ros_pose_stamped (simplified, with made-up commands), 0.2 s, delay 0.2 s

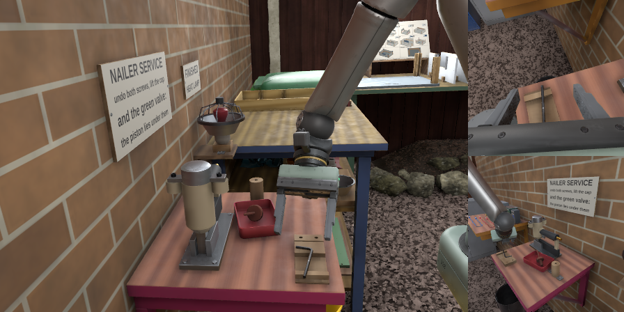R 409 24 86, 14 69 -71, 98 -21 0, 80. Camera 429 643 441, 15 -94 -32, -99 -13 -6
pose: {position: {x: 0.4089, y: 0.0236, z: 0.0859}, orientation: {x: -0.718, y: -0.581, z: -0.296, w: 0.243}}
gripper: {position: 0.0796}

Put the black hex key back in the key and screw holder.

pose: {position: {x: 0.4170, y: 0.0279, z: 0.1241}, orientation: {x: -0.717, y: -0.581, z: -0.296, w: 0.245}}
